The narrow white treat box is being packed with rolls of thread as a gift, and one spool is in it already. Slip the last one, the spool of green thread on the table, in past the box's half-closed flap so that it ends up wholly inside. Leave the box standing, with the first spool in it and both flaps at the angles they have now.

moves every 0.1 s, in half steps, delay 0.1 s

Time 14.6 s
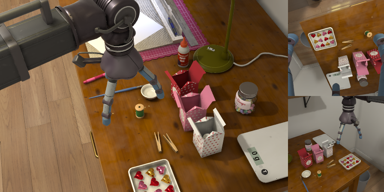C549 R482675402500600500548500588142t500418647i571541647m429541647e461614389

hold
R500500506500502500500t500506500i495497500m505497500
R501500519500506500500t500512500i490494500m510494500
R503500544500516500500t500511500i490494500m510494500
R507500570500524500500t500509499i491495499m509495499
R509500593500532500500t500506500i491495500m509495500
R509500605500536500500t500505500i490495500m510495500
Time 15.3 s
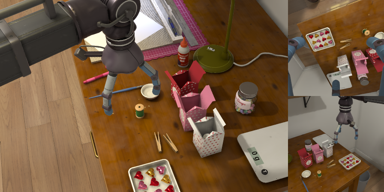C549 R482675408500600500554500584121t500431647i559534647m441534647e462614394

R511500609500538500500t500506500i490494500m510494500
R511500609500538500500t500507500i490494500m510494500
R510500607502538499500t500508500i490494500m510494500
R509500603502536499500t500508500i490494500m510494500
R508500591502532499500t500508500i490494500m510494500
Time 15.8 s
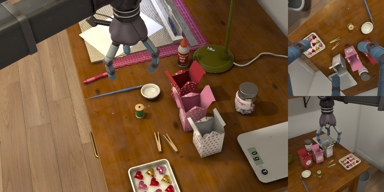C549 R485675432500600499575500566091t500441647i544526647m456526647e466614415

R507500576501526502500t500508500i490494500m510494500
R506500555501520502500t500508500i496497500m504497500
R503500537500514500500t500511500i495497500m505497500
R501500521t500512500
Rt500501500
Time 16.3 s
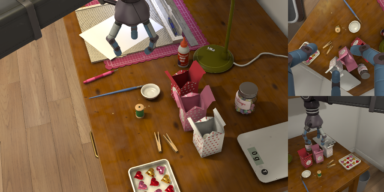C549 R486675447500600500586500550066t500455647i534519647m466519647e469614430

Rt500506498i489494497m511494497
Rt500504500i499500500m501500500
Rt500505500i495498499m505498499
Rt500502501i504502501m496502501
R500502500
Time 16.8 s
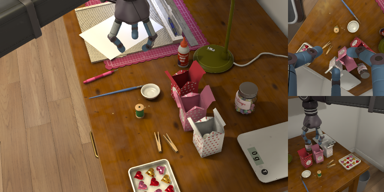C549 R486675449500600500587500549049t500464646i527516646m473516646e468614431

R500510500e502510499
R500520500i502501500m498501500e502522499
R500534500e502534499
R500546500e502544499
R500558500e502552499
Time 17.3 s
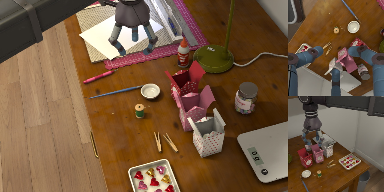C549 R486679449500600500587500549054t500465647i530517646m470517646e468616431

R500566500e502556499
R500570500e502556499
R500570500e502556499
R500568500e502556499
R500568500e502556499
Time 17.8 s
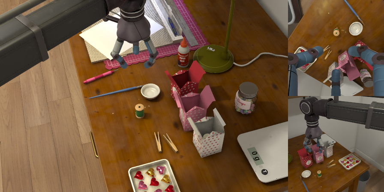C549 R487691449500600500587500549054t500465647i530517646m470517646e468629431

R500570500e501556497
R500570500e501556497
R499570498e501556497
R499570498e501556497
R500568500e501556497
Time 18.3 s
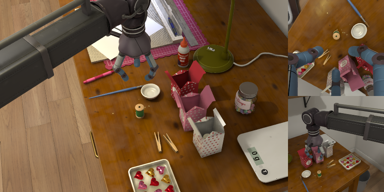C549 R486704449500600500587500549054t500465647i530517646m470517646e469641431

R500570500e502556499
R500568500e502556499
R500568500e502556499
R500568500e502556499
R500568500e502556499
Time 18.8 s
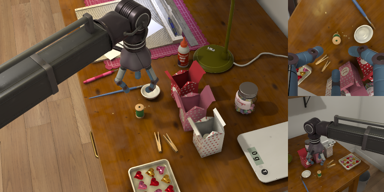C549 R487716449500600500587500549054t500465647i530517646m470517646e468654431

R500570500e502556499
R500568500e502556499
R500564500e502556499
R500556500e502556499
R500544500e501544497
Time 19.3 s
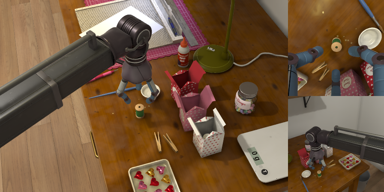C549 R487729449500600500587500549054t500465647i530517646m470517646e469666431

R500526500e501526497
hold
hold
hold
R500504500
R500516500e501516497
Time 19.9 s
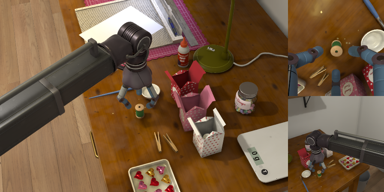C549 R487733449500600500587500549054t500465647i530517646m470517646e469672431

R500532500e501532497
R500544500e501544497
R500542500e501542497
R499528498e501528497
hold
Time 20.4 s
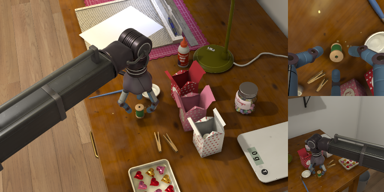C549 R487740449500600500587500549054t500465647i530517646m470517646e469678431

hold
R500498500
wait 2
Rt500505500i496498500m504498500
R501500502
Rt500506500i496498500m504498500
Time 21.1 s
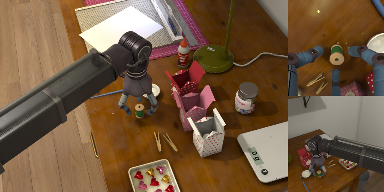C549 R487741448500600500587500549052t500466647i530517646m470517646e469680431

R499500503t500506500i496498500m504498500
Rt500505500i496498500m504498500
Rt500506500i496498500m504498500
Rt500505500i496498500m504498500
Rt500505500i496498500m504498500
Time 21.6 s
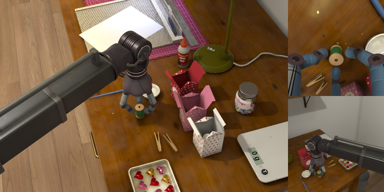C549 R486741449500600500587500549037t500475647i524514646m476514646e468680431

Rt500505500i496498500m504498500
Rt500505500i496498500m504498500
Rt500505500i496497500m504498500
Rt500501500i496497500m501499500
Rt500503498i497498498m503497498
